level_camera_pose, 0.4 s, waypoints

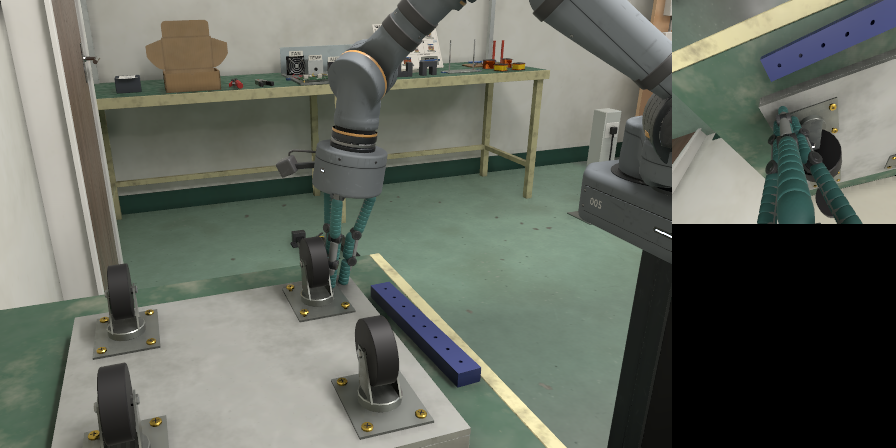R -11 389 800, -15 99 -2, 65 8 -76, 14. Base. Camera 1215, -1 36 93, 100 2 0
R497597450485599498565508424014 B500500500

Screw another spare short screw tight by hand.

R497597450485599496569508428029
